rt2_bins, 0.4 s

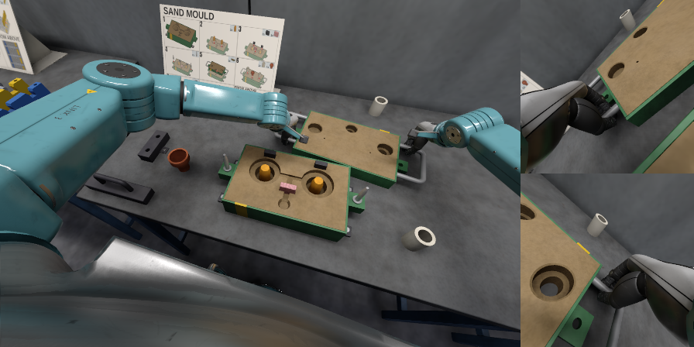R 665 -298 24, 0 1 -100, 99 -12 0, 0, tips 15 40 124, 24 53 126, 6 51 123. L 587 81 22, 0 0 -100, -99 12 0, 0, tips 16 -42 123, 23 -51 124, 8 -49 122. Base. Camera 126 21 526, 52 17 -84, 30 -95 0

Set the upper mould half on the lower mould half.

0 129 128 133 128 128 128 255 130 137 122 126 123 125 128 124 126 128 128 133 128 128 128 255 128 128 128 128 128 128 128 128 128 128 128 128
